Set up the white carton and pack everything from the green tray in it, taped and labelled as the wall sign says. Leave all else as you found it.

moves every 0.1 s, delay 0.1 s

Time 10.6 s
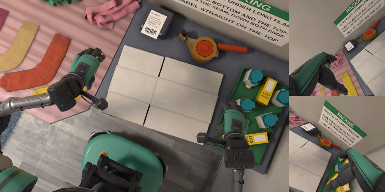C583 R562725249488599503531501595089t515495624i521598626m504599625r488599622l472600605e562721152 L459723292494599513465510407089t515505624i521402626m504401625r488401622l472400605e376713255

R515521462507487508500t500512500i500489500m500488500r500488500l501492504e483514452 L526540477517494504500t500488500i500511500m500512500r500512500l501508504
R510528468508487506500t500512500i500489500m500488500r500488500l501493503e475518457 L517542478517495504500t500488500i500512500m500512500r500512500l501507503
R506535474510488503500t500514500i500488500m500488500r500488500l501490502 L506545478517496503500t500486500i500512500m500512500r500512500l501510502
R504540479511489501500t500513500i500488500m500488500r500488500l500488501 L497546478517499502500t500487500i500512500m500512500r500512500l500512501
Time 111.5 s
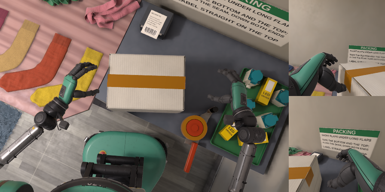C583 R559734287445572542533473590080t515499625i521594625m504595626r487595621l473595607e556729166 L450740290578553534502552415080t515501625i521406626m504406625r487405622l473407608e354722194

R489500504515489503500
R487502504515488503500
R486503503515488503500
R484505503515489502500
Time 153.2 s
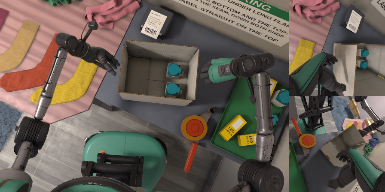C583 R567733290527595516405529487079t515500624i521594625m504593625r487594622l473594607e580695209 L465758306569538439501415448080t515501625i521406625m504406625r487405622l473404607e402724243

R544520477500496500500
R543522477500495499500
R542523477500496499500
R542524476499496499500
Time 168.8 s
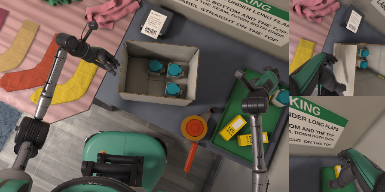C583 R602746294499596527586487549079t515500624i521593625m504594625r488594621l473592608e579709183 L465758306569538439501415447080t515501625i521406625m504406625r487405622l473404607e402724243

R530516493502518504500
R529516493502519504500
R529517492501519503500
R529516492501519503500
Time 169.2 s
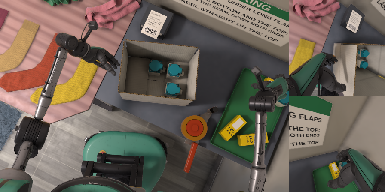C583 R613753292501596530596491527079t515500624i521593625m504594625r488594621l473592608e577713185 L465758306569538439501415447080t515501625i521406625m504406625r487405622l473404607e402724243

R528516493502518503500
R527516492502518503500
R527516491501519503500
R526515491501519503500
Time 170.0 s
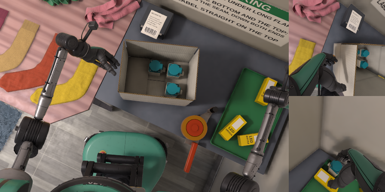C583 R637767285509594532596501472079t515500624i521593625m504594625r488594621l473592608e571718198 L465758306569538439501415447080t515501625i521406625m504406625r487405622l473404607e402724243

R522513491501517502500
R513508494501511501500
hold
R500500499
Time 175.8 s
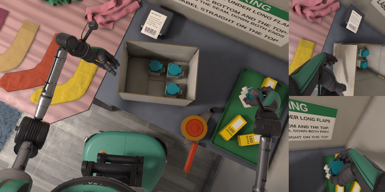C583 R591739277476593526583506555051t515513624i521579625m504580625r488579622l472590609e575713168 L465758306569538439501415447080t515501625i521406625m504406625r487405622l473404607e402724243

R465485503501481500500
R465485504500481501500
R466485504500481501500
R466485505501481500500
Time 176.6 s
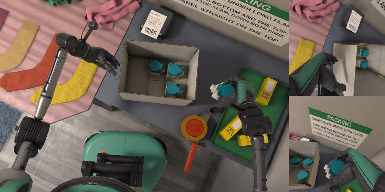C583 R563728280465593512543505590051t515513624i521579625m504580625r488579622l472590609e579708170 L465758306569538439501415447080t515501625i521406625m504406625r487405622l473404607e402724243

R468488506501481500500
R468489506501481500500
R468490506501481500500
R469490507501481501500
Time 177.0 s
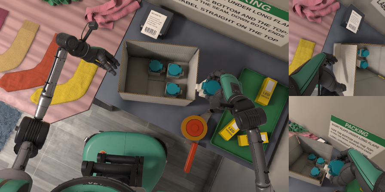C583 R549723282464593503516503599051t515513624i521579625m504580625r488579622l472590609e582703176 L465758306569538439501415447080t515501625i521406625m504406625r487405622l473404607e402724243

R470491507501481501500
R471492507501481500500
R472493506501481500500
R473493507501482500500
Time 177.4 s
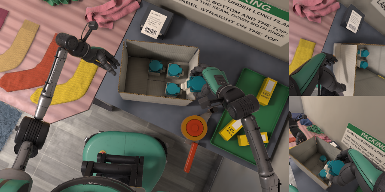C583 R535720284465593492484502599051t515513624i521579625m504580625r488579622l472590609e586694187 L465758306569538439501415447080t515501625i521406625m504406625r487405622l473404607e402724243

R473494507501482500500
R473495507501481500500
R474496507501481500500
R476496506501481500500
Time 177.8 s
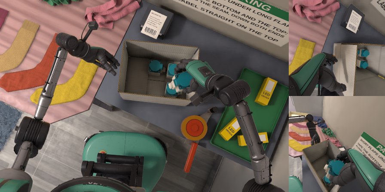C583 R524718287469594484457501590051t515513624i521579625m504580625r488579622l472590609e581701200 L465758306569538439501415447080t515501625i521406625m504406625r487405622l473404607e402724243

R477497505501481500500
R479498505501481499500
R480499506501481499500
R481500505501481499500
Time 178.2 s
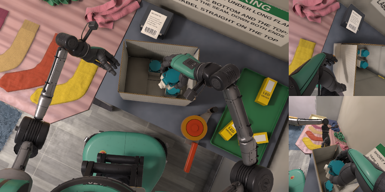C583 R515717289476594477433501574051t515513624i521579625m504580625r488579622l472590609e574705213 L465758306569538439501415447080t515501625i521406625m504406625r487405622l473404607e402724243

R483502505501481499500
R485503505501481499500
R486503504500482500500
R488504503500482499500
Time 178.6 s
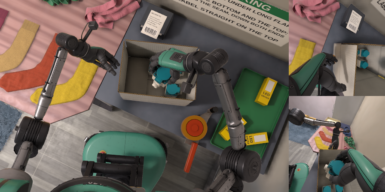C583 R509718291484595472415501553051t515513624i521579625m504580625r488579622l472590609e567706223 L465758306569538439501415447080t515501625i521406625m504406625r487405622l473404607e402724243

R490505503501481499500
R491507503501481499500
R493508502500481499500
R495509501500481499500
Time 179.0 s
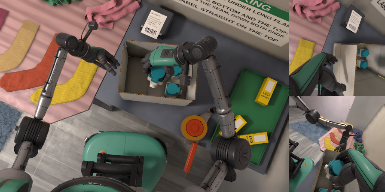C583 R505722292494595469404502527051t515513624i521579625m504580625r488579622l472590609e560706231 L465758306569538439501415447080t515501625i521406625m504406625r487405622l473404607e402724243

R497512500500482499500
R499525499500487499500
R500539498500493499500
R500547497500497499500
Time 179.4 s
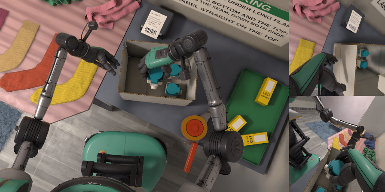C583 R505730292501595469400503508051t515513624i521579625m504580625r488579622l472590609e556706234 L465758306569538439501415447080t515501625i521406625m504406625r487405622l473404607e402724243

R500548496
R499547494
R499545492
R500542493
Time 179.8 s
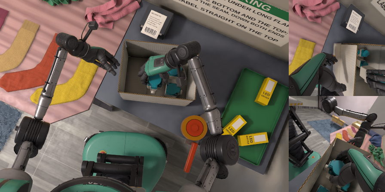C583 R505753290502595468400504507051t515513624i521579625m504580625r488579622l472590609e555714228 L465758306569538439501415447080t515501625i521406625m504406625r487405622l473404607e402724243

R500540494
R499538497
R499535499
R500533500
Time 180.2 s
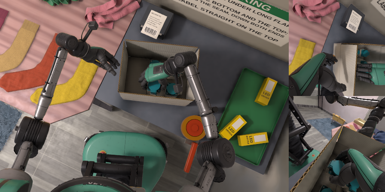C583 R504769288502595468400504507051t515513624i521580625m504580625r488579622l472590609e552719226 L465758306569538439501415447080t515501625i521406625m504406625r487405622l473404607e402724243

R501533500
R500526500
R500519500
R500513499
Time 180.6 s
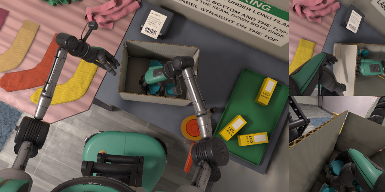C583 R505781288502595469400504507051t515513624i521579625m504580625r488579622l472590609e549721226 L465758306569538439501415447080t515501625i521406625m504406625r487405622l473404607e402724243

R500509499
R500505500
hold
hold
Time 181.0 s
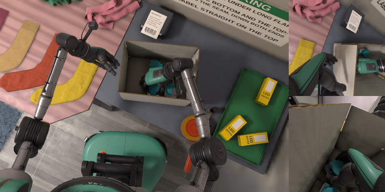C583 R505783288502595469400504507051t515513624i521579625m504579625r488579622l472590609e548722226 L465758306569538439501415447080t515501625i521406625m504406625r487405622l473404607e402724243

Rt500510499i499495500m500497500
Rt500503500i500498500m500499500r500499500
Rt500499500i500501500m500501500r500501500
Rt500499500i500501500m500502500r500502500l500501499
Rt500499500i500502500m500502500r500503500l500502499
Rt500498500i500503500m500503500r500503500l500504499
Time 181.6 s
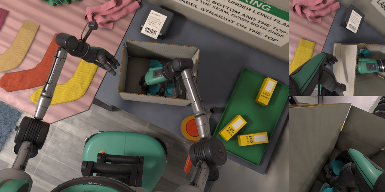C583 R505784288502595469400504507055t516511625i521581626m504581625r488580622l473589609e548722226 L465758306569538439501415447080t515501625i521406625m504406625r487405622l473404607e402724243

Rt500495500i500506500m500506500r500507500l500507498
Rt500495500i500506500m500506500r500507500
Rl500502499
Rl499500500
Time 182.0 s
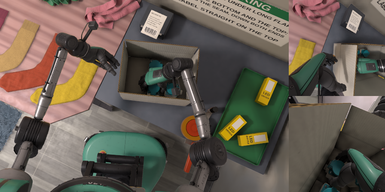C583 R505784288502595469400504507066t515506625i521587626m504587625r488588622l473594607e548722226 L465758306569538439501415447080t515501625i521406625m504406625r487405622l473404607e402724243

R500497500l499499500
R500484500l499499501e507495500
R500469500l500499501e512491500
R500456500
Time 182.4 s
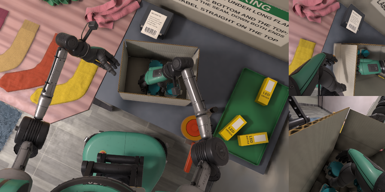C583 R505777288502595469400504507067t515506625i521588626m504588625r488588622l472591609e551720226 L465758306569538439501415448080t515501625i521406625m504406625r487405622l473404607e402724243

R500448500l500499500
R500445500
R500445500
R500445500
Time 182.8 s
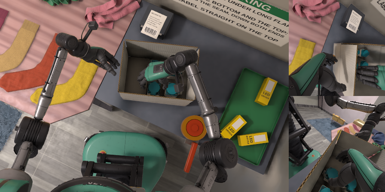C583 R505757288502595469400504507067t515506625i521588626m504588625r488588622l473587610e555716226 L465758306569538439501415448080t515501625i521406625m504406625r487405622l473404607e402724243

R501446499
R508449495502505501500
R518454490504511501500
R533467483504514500500
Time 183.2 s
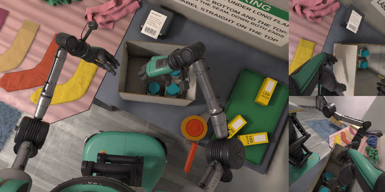C583 R508733286499596472401503515067t515506625i521588626m504588625r488588622l473587610e562710225 L465758306569538439501415448080t515501625i521406625m504406625r487405622l473404607e402724243

R544479479503516500500e539487460
R550490476502516499500
R551497476502515499500
R551502476501514499500
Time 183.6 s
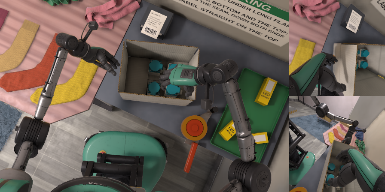C583 R528727277494597478407503537067t515506625i521588626m504588625r488588622l473587610e578703206 L465758306569538439501415447080t515501625i521406625m504406625r487405622l473404607e402724243

R549505477501514498500
R538506482501511498500
R526505487500507498500e513465472
R521506489500506499500e511454479
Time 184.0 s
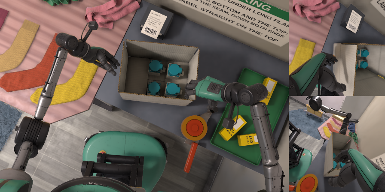C583 R545730269493598480414504552067t515506625i521588626m504588625r488588622l473587610e587689188 L465758306569538439501415447080t515501625i521406625m504406625r487405622l473404607e402724243

R519505490500505499500e509430485
R522507489500506498500e501415491
R535510485501510497500e494426489
R545517480501514497500
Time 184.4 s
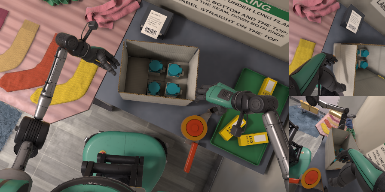C583 R555733264493598481421506560067t515506625i521588626m504588625r488588622l473587610e588659183 L465758306569538439501415448080t515501625i521406625m504406625r487405622l473404607e402724243

R548519478501515497500
R547523476500515497500
R546526477500514497500
R544527478500514496500
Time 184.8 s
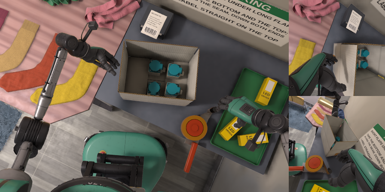C583 R573741256493598484434508575067t515506625i521588626m504588625r488588622l473587610e586651177 L465758306569538439501415447080t515501625i521406625m504406625r487405622l473404607e402723243

R542530479500514496500e500505490
R540532479500515496500e502512490
R538534480500515496500e503515492
R537535480500514495500e503516494
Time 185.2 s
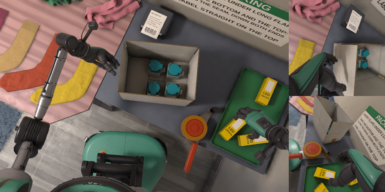C583 R593756247495599485455511589067t515506625i521588626m504588625r488588622l473587610e586655172 L465758306569538439501415447080t515501625i521406625m504406625r487405622l473404607e402724243

R536538481500514495500e503517497
R534539482500515495500e504521499
R533540483500515495500e504523501
R528537485500512495500e503522502
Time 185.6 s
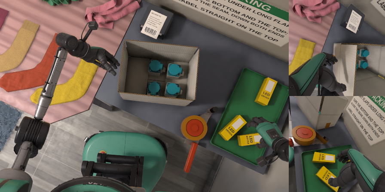C583 R608773239498599486476513596067t515506625i521588626m504588625r488588622l473587610e588664172 L465758306569538439501415447080t515501625i521406625m504406625r487405622l473404607e402724243

R515522491500507497500
hold
R500499500
hold
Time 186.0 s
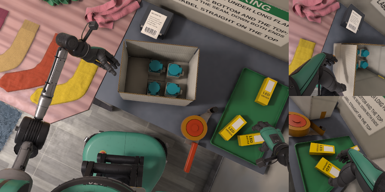C583 R612779237500599486483514598067t515506625i521588626m504588625r488588622l473587610e588667172 L465758306569538439501415447080t515501625i521406625m504406625r487405622l473404607e402724243

R500501500t500503500i500497500m500496500r500496500l499500499
R500507500499500502500t500504500i500496500l499499499
R501511500499500505500t500501500i500501500m501500500l499500499
R500513500498501506500t500505500i500498500m500499500l499502499
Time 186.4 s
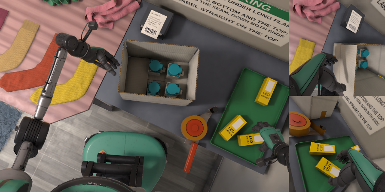C583 R612781237497599485482514597061t516508625i521585626m504585625r488585622l473583611e589669174 L465758306569538439501415447080t515501625i521406625m504406625r487405622l473404607e402724243

R500513500498501504500t499502500m500499500l499505498
R500514500498501503500t500504500l499503498
R500515500499500502500t500499500
R500514500t500499500l499503498
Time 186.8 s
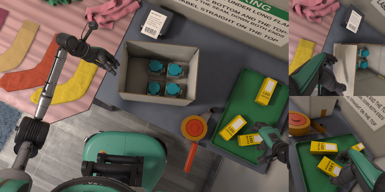C583 R612787237491598483483516597057t515511625i521584626m504584626r488584622l473582611e589675178 L465758306569538439501415447080t515501625i521406625m504406625r487405622l473404607e402724243

R500512500500500500500t500499500
R499509500l499504498
R499505500
Rl499503498
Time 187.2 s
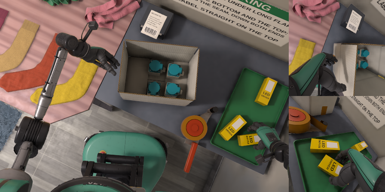C583 R612791237491598483483516597058t515510625i521584626m504584626r488584622l473583611e589677180 L465758306569538439501415447080t515501625i521406625m504406625r487405622l473404607e402724243

Rl499503498
Rl499503498
Rt500504500i500496500m500496500r500496500l499505498
Rt500505500i500495500m500495500r500495500l499504498
Rm500495500r500495500
R499499500t500504500i500495500m500495500r500495500l499503498
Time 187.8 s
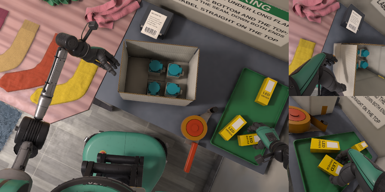C583 R612791237491598483483516597050t515514625i521579626m504579626r488580622l473583611e589677180 L465758306569538439501415447080t515501625i521406625m504406625r487405622l473404607e402724243

Rt500504500i500495500m500495500r500495500l499503498
Rt500504500i500495500m500494500r500495500l499503498
Rt500504500i500494500m500494500r500495500l499508498
Rt500501500i500499500m500499500r500494500
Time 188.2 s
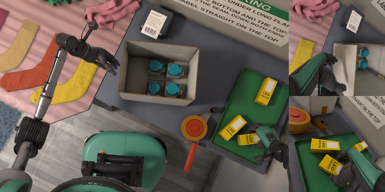C583 R612791237491598483483516597043t515516625i521574626m504574626r488574622l473584611e589677180 L465758306569538439501415447080t515501625i521406625m504406625r487405622l473404607e402724243

R500500500t500506499i500498499m500500499
Rt500511498i500497499m500499499
R500498500
R500493500i500495500m500497500
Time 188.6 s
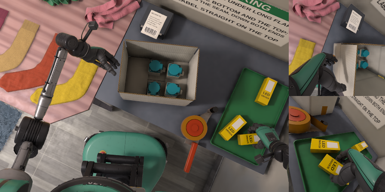C583 R612791237491598483483516597041t516518624i521574625m504574625r488572622l472590609e589677180 L465758306569538439501415447080t515501625i521406625m504406625r487405622l473404607e402724243

R500486500i500495499m500497499
R500478500t499508499r500497499e500488486 Le500500500
R500473500
R499471500
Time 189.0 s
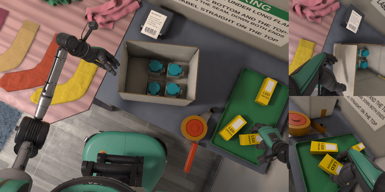C583 R612784237492598483483515597041t516517624i521574625m504573625r488571622l472590609e589674177 L465758306569538439501415448080t515501625i521406625m504406625r487405622l473404607e402724243

R499475498
R500485500
R500496500500500500500
hold
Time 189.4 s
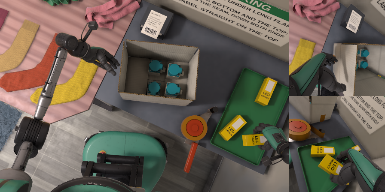C583 R612776237492598483483515597041t516517624i521574625m504573625r487571622l472590609e588669172 L465758306569538439501415447080t515501625i521406625m504406625r487405622l473404607e402724243

R500500500
R495495502500498500500
R480481509500493500500
R466469516500488500500
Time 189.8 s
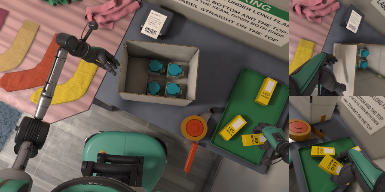C583 R608773238492598483478515596041t516517624i521574625m504573625r487571622l472590609e588667170 L465758306569538439501415447080t515501625i521406625m504406625r487405622l473404607e402724243

R459465519499486500500
R458466520499486500500
R458467521500487500500
R459468522500487501500
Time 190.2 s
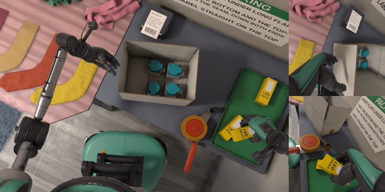C583 R591759247497598481459516590041t516517624i521574625m504573625r487571622l472590609e587662168 L465758306569538439501415448080t515501625i521406625m504406625r487405622l473404607e402724243

R458470522500487501500
R457471522500488501500
R456472523500488501500
R456473524500488501500
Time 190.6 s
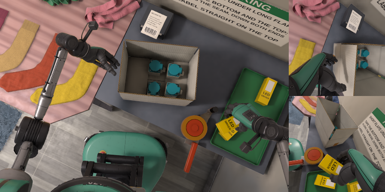C583 R573746256500598480443516581041t516517624i521574625m504573625r487571622l472590609e588663171 L465758306569538439501415447080t515501625i521406625m504406625r487405622l473404607e402724243

R456474524499489500500
R456475525500489500500
R455476525500488501500
R454477525500488501500
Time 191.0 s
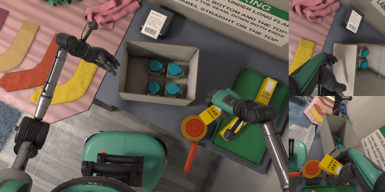C583 R554736266503598480430517570041t516517624i521574625m504573625r487571622l472590609e589670180 L465758306569538439501415447080t515501625i521406625m504406625r487405622l473404607e402724243

R454478525500489501500
R454479526500489501500
R454481527500488500500e490523548
R453483527500488500500
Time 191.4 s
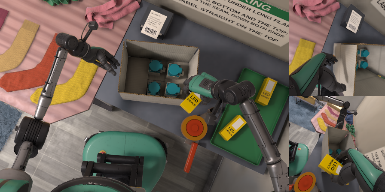C583 R535727277506598481419516556041t516517624i521574625m504573625r487571622l472590609e587681199 L465758306569538439501415447080t515501625i521406625m504406625r487405622l473404607e402724243

R452485527501488500500
R451488526501488501500t498509499i500496500m500498500
R451491527500487501500
R451495527500486500500
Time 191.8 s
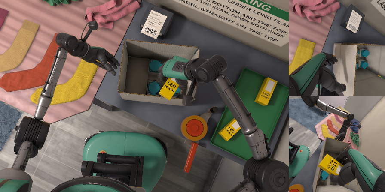C583 R514722289509598482410516541041t515517624i521574625m504573625r487571622l472590609e576688221 L465758306569538439501415447080t515501625i521406625m504406625r487405622l473404607e402724243

R451501527501484500500
R453510526501483501500
R458522522501483501500e461506533
R466534517501484501500e467508523
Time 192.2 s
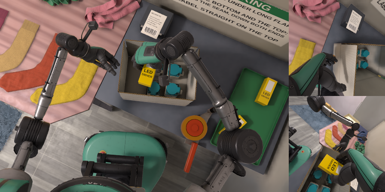C583 R495726300513598485403515518041t515517624i521574626m504573625r487572622l472590609e559691238 L465758306569538439501415447080t515501625i521406625m504406625r487405622l473404607e402724243

R480543510501489501500
R493550503501494500500
R500551500
R502550499
